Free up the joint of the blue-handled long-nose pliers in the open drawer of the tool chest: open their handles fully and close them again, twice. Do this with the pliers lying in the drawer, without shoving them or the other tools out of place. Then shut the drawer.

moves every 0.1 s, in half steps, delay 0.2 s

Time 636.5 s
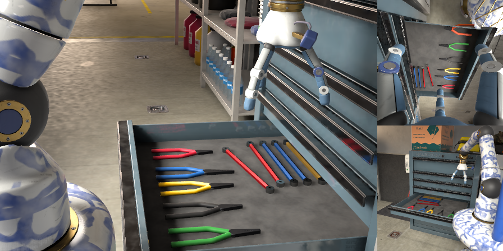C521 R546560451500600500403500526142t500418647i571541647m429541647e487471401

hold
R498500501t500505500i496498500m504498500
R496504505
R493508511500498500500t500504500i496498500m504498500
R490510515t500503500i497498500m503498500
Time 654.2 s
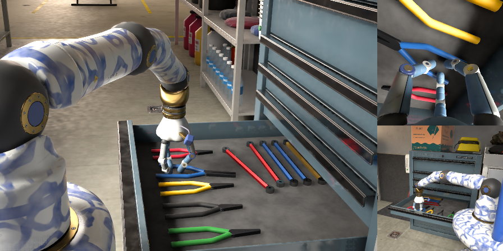C521 R497638529500600500400500507023t500481647i516509647m482511646e479542457

R510500506502508499500t500490500i510506500m490505500
Rt500485500i514508500m487507500
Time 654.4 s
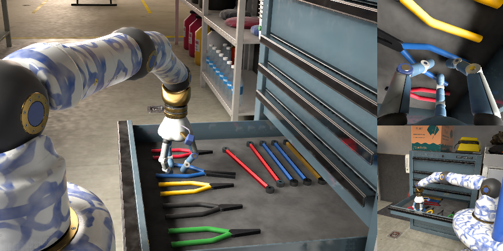C521 R498638530500600499401500510030t500478647i519511647m478513646e479545457

R501500502500502500500t500483500i517510500m483509500
Rt500485500i515508500m485508500
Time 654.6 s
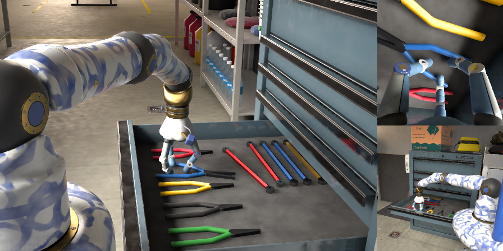C521 R498638530500600500401500512038t500474647i522513646m475515646e479547457

R500498500m490505500
Rm493503500
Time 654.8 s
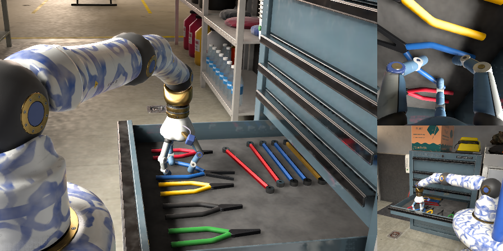C521 R499638530500600500401500513064t500461647i534520647m464521646e479547457

R500494500i508502501m493502501
R500490500i509502501m492501501
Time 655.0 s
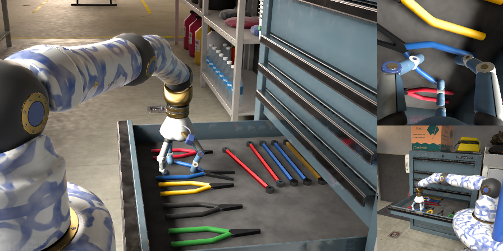C521 R499638530500600500401500513071t500455647i535522646m463524646e479547457

R500486500i509502501
R500486500i507501500
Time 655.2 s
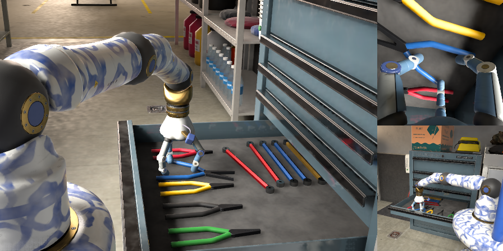C521 R499637531500600500401500513075t500454647i537523646m461524646e479547457

R502484499t500497500i508502500m494501500
R509486499500502496500i502501500m499501500
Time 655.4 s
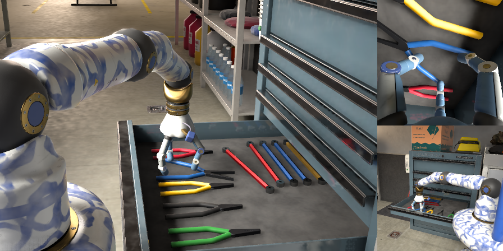C521 R499635530500600500401500513080t500454647i542524647m457525647e479545457

R516488500499502489500t500495500i500501500
R526492497497500479500t500493500i501502500m499502500
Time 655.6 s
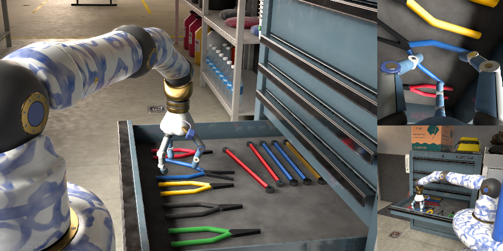C521 R499634530500600500401500513084t500453647i545524647m455525647e479544457

R534490495496500472500t500496500i501502500m499501500
R536492495496500472500t500492500i506504500m495504500
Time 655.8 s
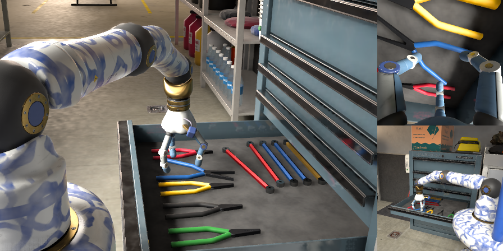C521 R500633530503600499401503514087t500451647i546525647m454526647e479543457

R534494495496500472500t500497500i502502500m498502500
R528496496498500476500t500493500i506504500m494504500
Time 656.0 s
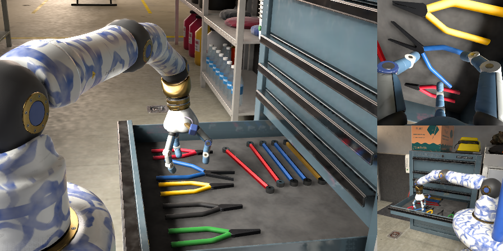C521 R504632530513599498402513514091t500447647i546526647m454526647e477541457

R520496498499500482500t500494500i505503500m494503500
hold
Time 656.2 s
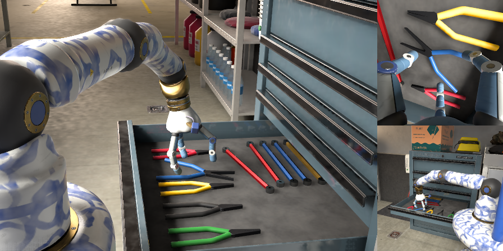C521 R508632529522597496404523514097t500443647i549528647m451528647e475541458

R503500498498500497500
R500500500
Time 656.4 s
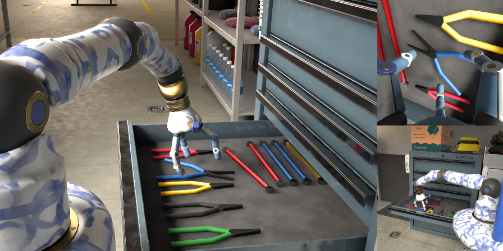C521 R511631529529596496405529514104t500439647i552530647m448530647e474541458

hold
hold
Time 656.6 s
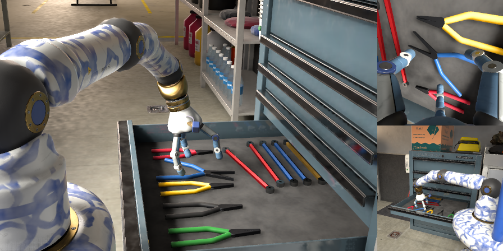C521 R511631529530595495406531513109t500437647i554531647m446531647e473541458

R497508499500502500500t500501500m500500499
R497516495500504500500t500503500i499499500m501500500
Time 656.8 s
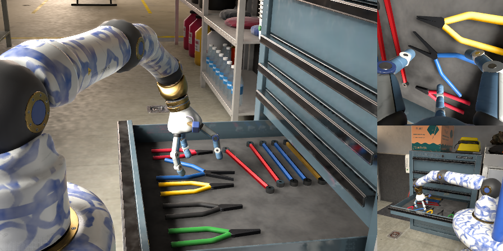C521 R511631529530595495406531513109t500437647i554531647m446531647e473542459

R498518497t500504500i498499500m502499500
R499516498t500508500i493496500m507496501
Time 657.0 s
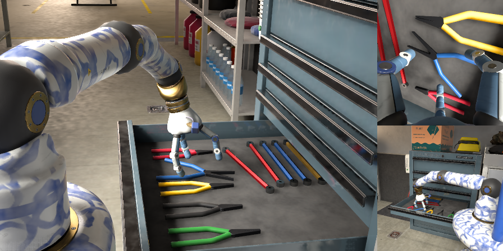C521 R511632529530595495406531514109t500437647i554531647m446531647e473542459

R500512500t500503500i497498500m504498500
R500506500t500499500
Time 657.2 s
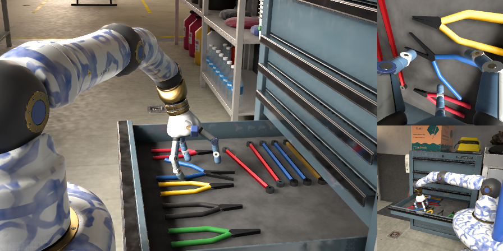C521 R511634528530595495406531515105t500440647i553530647m447531647e473544459

Rt500502500i495497500m506497500
R497502499m506496500
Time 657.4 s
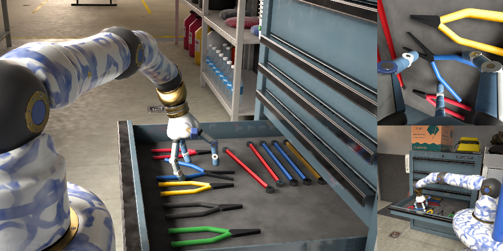C521 R511635528530595495406531515098t500444647i549528647m450529647e473545459

R496500500500498500500t500506500i492496500m509495500
R495500499500496500500t500502500i497499500m504498500
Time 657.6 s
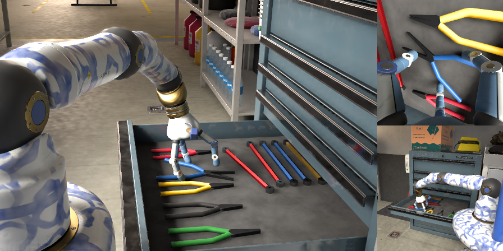C521 R511635528530595495406531515098t500443647i549528647m450529647e473545459

R494500497500492500500t500502500i496498500m505498500
R494500497500490500500t500499500i501500500m500501500
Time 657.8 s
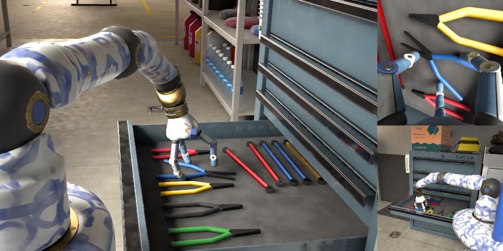C521 R510636528530595495406531515090t500446647i545526647m454526647e473545459

R493502495500488500500t500501500i498499500m503499500
R494500497500488500500t500499500i501501500m499501500
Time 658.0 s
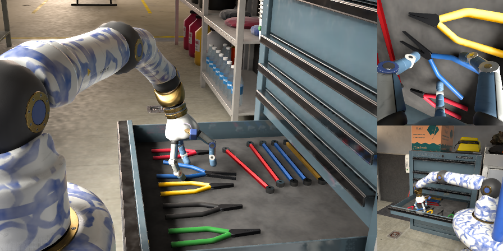C521 R510636528531595496406531511086t500447647i543525647m456524647e472543459

R494500497500488500500t500501500i498499500m502499500
R494500497500488500500t500499500i501501500m499501500
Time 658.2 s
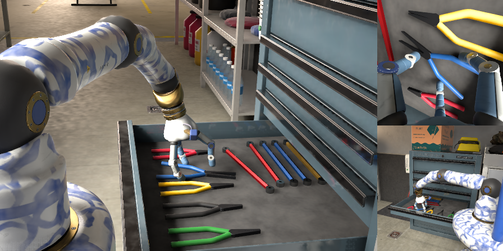C521 R509636528531595498405531507085t500447647i543525647m457524647e472540459

R493500495500490500500t500501500i498499500m502500500
R494500494500490500500t500499500i501501500m499502500
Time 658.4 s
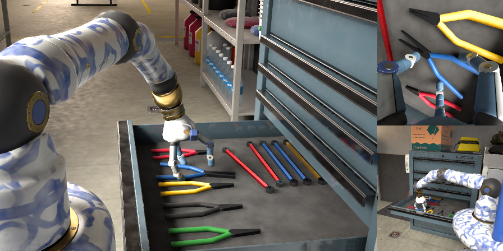C521 R508636527531595499405531504086t500447647i543525647m457524647e472538459

R495502496500490500500t500501500i499499500m502500500
R495502496500490500500t500499500i502501500m499501500
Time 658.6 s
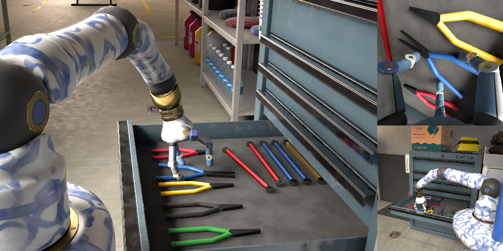C521 R507636527531595500405531499085t500447647i542525647m457524647e472536459

R494502494500490500500t500501500i499499500m502500500
R496502493500490500500t500502500m503500500
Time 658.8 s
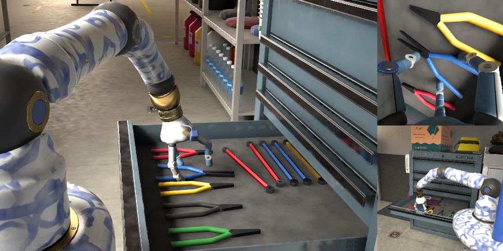C521 R507636527531595501405531497085t500447647i542524647m457524647e472534458

R498502497500492500500t500512499i490495499m511495499
Ri490495498m511495498
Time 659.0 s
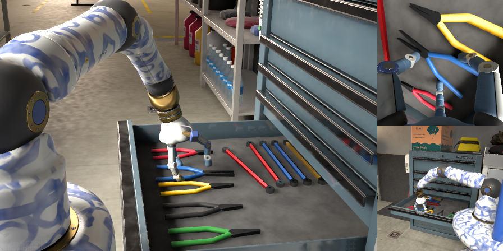C521 R506636526531595503405531492084t500447647i541524647m457523647e472532458

R502500499500500500500t500511498i490494498m512494498
Rt500510498i490494498m511494498
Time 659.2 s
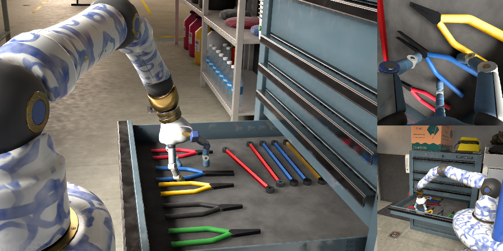C521 R506636526531595503405531490073t500454647i538522647m461521646e472531458

Rt500509499i491495499m510495499
hold
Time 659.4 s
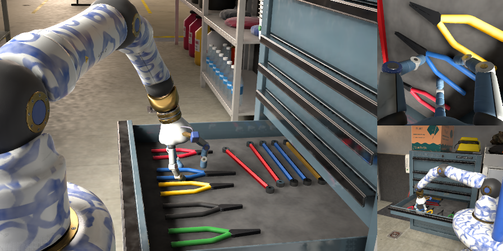C521 R506636526531595503405531490062t500460645i533519645m466519645e472531458

Rt500500501i495499499m505499499
R500496500t500493501i501503500m499503500
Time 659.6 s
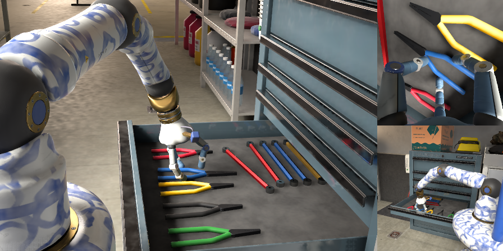C521 R506636526531595503405531490055t500466645i533517646m467517646e472531458

R500492500t500489502i505506501m494506501
R500486500t500495501i501503501m498503501
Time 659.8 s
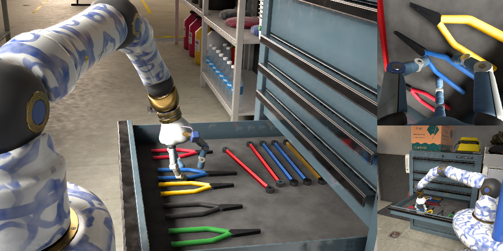C521 R506636526531595503405531490056t500466645i533517646m467516646e472531458

R503480501t500494500i505504500m495504500
R504476500t500503500i497499500m503499500
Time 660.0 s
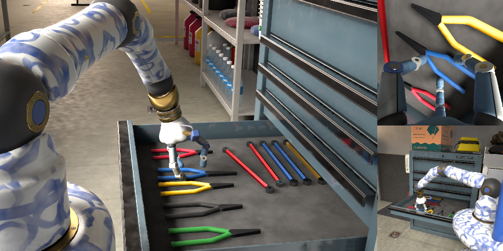C521 R506635526531595503405531490065t500459646i535520646m465520647e472531458

R502472499t500505500i496497500m505498500
R498470501t500505500i496497500m504497500
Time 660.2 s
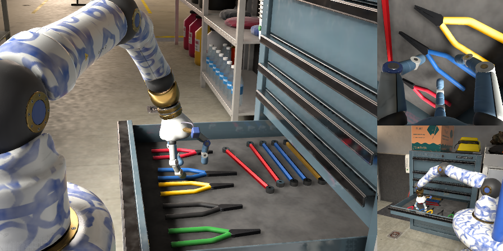C521 R507633526531595503405531490069t500457646i537521647m463521647e472529458

R496472500t500505500i496497500m504497500
R496478500t500505500i495498500m504497500
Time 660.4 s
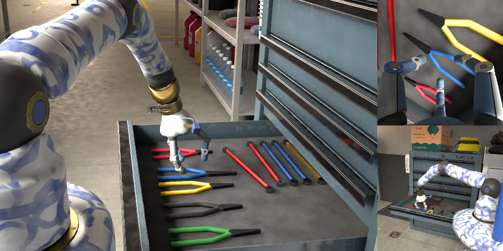C521 R507630526531595503405531490061t500462647i533519647m467520647e472527457

R497488499t500505500i495498500m505498500
Rt500505500i495498500m505498500
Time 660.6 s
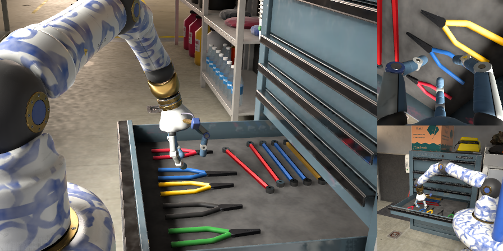C521 R506627526531595504405531490057t500464647i532518647m468518647e472525457

R500498500t500505500i496497500m505498500
Rt500505500i496497500m504497500
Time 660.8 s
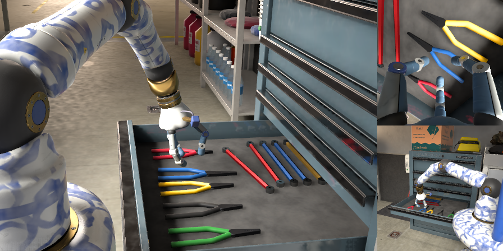C521 R506626526531595503405531490050t500467647i528517647m471517647e471523457

Rt500505500i496497500m504497500
Rt500505500i496497500m504497500
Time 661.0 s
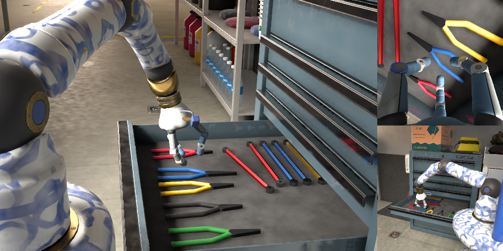C521 R506626526531595503405531490044t500470647i526515647m474516647e471523457

Rt500505500i495497500m504497500
Rt500505500i495498500m505497500
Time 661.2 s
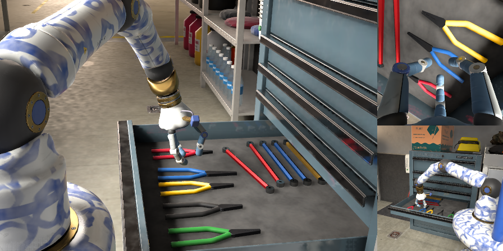C521 R506626526531595503405531490040t500473647i524514647m476514647e471523457

Rt500505500i495498500m505498500
Rt500505500i495497500m505498500
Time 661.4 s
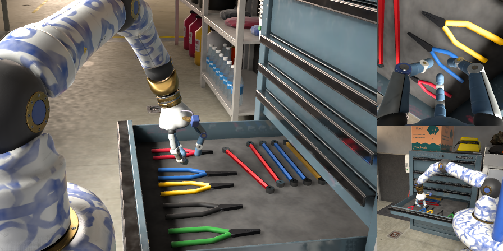C521 R506626526531595503405531490032t500477646i521512647m478512647e471523457

Rt500505500i496497500m505497500
Rt500505500i495497500m505497500
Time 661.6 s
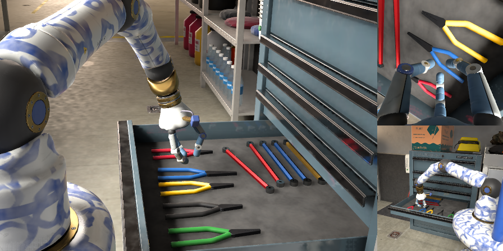C521 R506626526531595503405531490026t500480647i518511647m481511647e471523457

R499498498t500505500i495497500m505497500
R494488497499500498500t500505500i495497500m505497500
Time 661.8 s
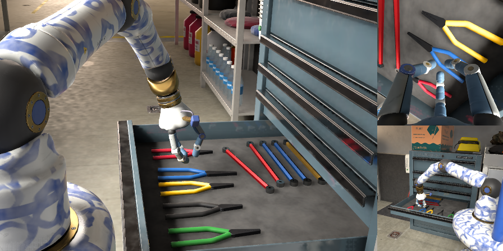C521 R506626526531595503405531490020t500483647i516509647m484509647e471523457

R487476494500500496500t500505500i495497500m505497500
R475462484501498490500t500505500i495497500m505497500
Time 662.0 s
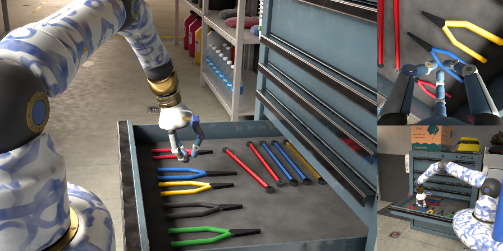C521 R506626525531595503405531490013t500486647i513507647m487508647e471523457

R461456476503498485500t500505500i495497500m505497500
R446466466502498480500t500505500i495497499m505497499
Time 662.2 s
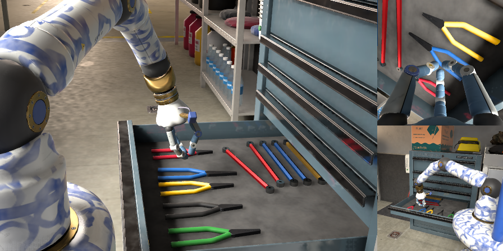C521 R504623525533594503406533490007t500489647i510506647m490506647e470521456

R436482461502498476500t500502500i498499499m502499499e400456490
R431494456502498476500t500504498i494497497m506496497e391472491
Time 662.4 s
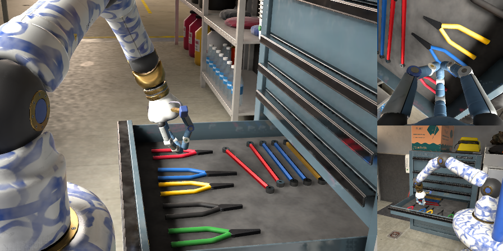C521 R500618522539592505409539490001t500492647i508504647m492505647e465514455

R429498456501498474500t500504498i494496497
R431500456501498474500t500504498i494496497
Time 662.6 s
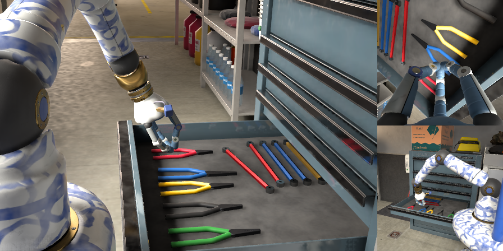C521 R495617518544589506411545489000t500492647i507504647m493504647e455508454

R430502457503498473500
R431502456504498475500
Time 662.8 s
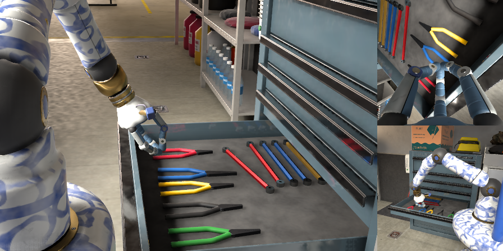C521 R486617513554584508417555489000t500493647i507504647m493504647e443506453

R433502455502498476500
R433500455502498476500
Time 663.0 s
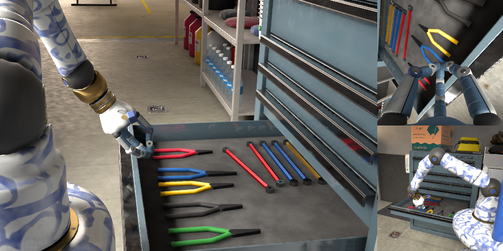C521 R479617508562578510423562489000t500493647i507504647m493504647e432506451

R431502456501498478500
R434506457501498486500
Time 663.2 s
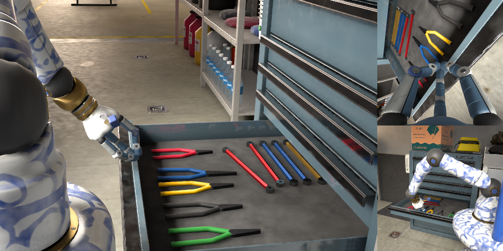C521 R472617503568572511428569489000t500493647i507504647m493504647e421507448

R438514460
R456528472501500497500
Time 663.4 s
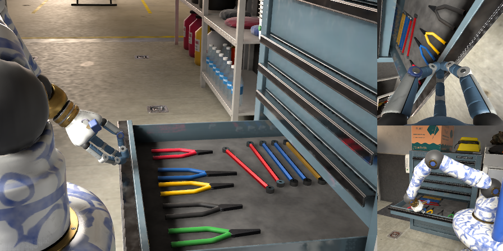C521 R465617499573567512434574489000t500493647i507504647m493504647e412509444

R479540487
R497544495
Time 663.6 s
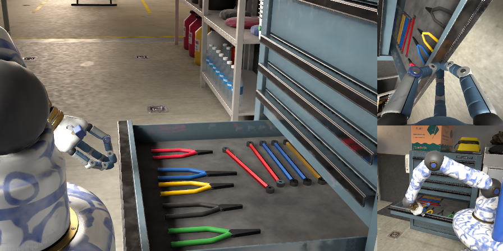C521 R458618495574566513435575489000t500493647i507504647m493504647e407510441

R507540500498500501500
R520528502
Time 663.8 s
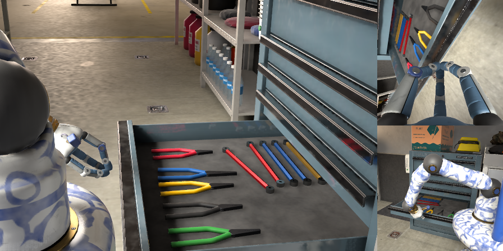C521 R457623494574565513435576490000t500493647i507504647m493504647e404514441

R528514505
R533504504
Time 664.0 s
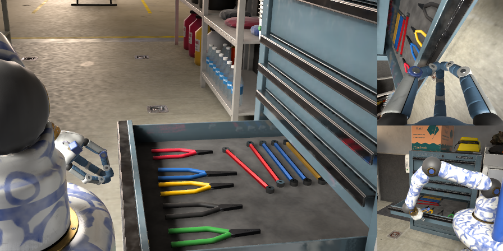C521 R458627494574566513435575489000t500493647i507504647m493504647e404517442

R531500505
R538498506i495497497m505497497
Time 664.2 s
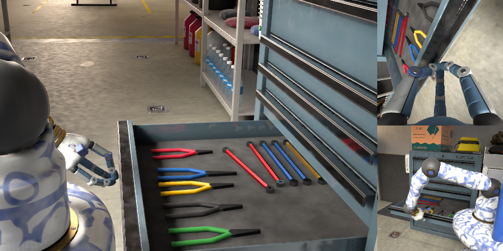C521 R461628494574566513435575489000t500493647i507504647m493504647e405519444

R551500508t500510494i485491489m515491489
R569500511t500518487i473484478m526484478
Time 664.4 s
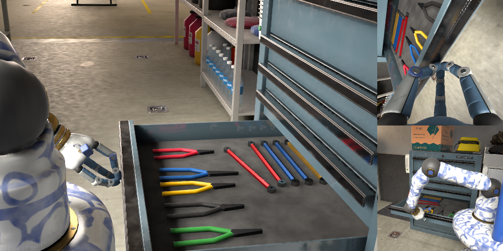C521 R463628495574566513435575489000t500494646i506504647m494505647e406519444

R584500514t500522484i470482472m530482472
R602500518t500515490i477486481m523486481
